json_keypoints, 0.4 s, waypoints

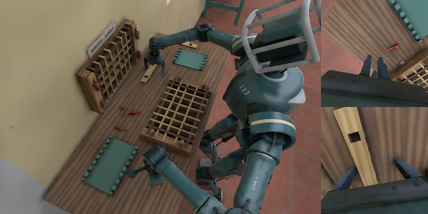R 532 -429 16, 0 0 -100, -96 27 0, 108. L 421 340 172, 0 0 -100, 26 -97 0, 18. Base. Camera 376 612 1039, 6 -58 -81, -99 -12 1
{"right": {"points": [531.9, -429.0, 135.9, 593.2, -446.7, 15.8, 470.1, -411.7, 16.0]}, "left": {"points": [420.6, 340.0, 291.8, 425.5, 321.4, 171.8, 415.7, 358.1, 171.7]}, "base": [0.0, 0.0, 0.000]}

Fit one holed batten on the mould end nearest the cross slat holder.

{"right": {"points": [531.8, -429.7, 134.7, 574.2, -441.9, 14.7, 489.6, -417.9, 14.7]}, "left": {"points": [420.4, 340.0, 291.8, 425.3, 321.4, 171.8, 415.5, 358.1, 171.8]}, "base": [-0.1, 0.0, 0.000]}
